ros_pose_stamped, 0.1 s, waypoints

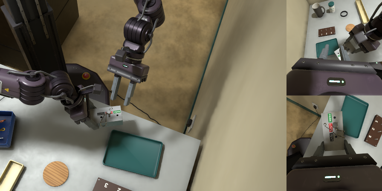R 401 -10 901, 33 30 -90, 88 -43 19, 60. L 438 67 1035, 47 -56 -69, -87 -44 -23, 36. Base. Camera 757 -169 1898, -30 31 -90, 56 82 10
right_pose: {position: {x: 0.4010, y: -0.0097, z: 0.9012}, orientation: {x: -0.814, y: -0.534, z: -0.227, w: 0.033}}
right_gripper: {position: 0.0598}
left_pose: {position: {x: 0.4380, y: 0.0669, z: 1.0354}, orientation: {x: 0.759, y: -0.516, z: 0.380, w: 0.109}}
left_gripper: {position: 0.0362}
base: {forward: 0.0000, left: 0.0000, turn_left: 0.000}

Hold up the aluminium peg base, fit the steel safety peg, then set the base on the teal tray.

right_pose: {position: {x: 0.4190, y: -0.0039, z: 0.9093}, orientation: {x: -0.776, y: -0.581, z: -0.243, w: 0.026}}
right_gripper: {position: 0.0498}
left_pose: {position: {x: 0.4361, y: 0.0615, z: 1.0328}, orientation: {x: 0.715, y: -0.583, z: 0.368, w: 0.118}}
base: {forward: 0.0000, left: 0.0002, turn_left: 0.000}
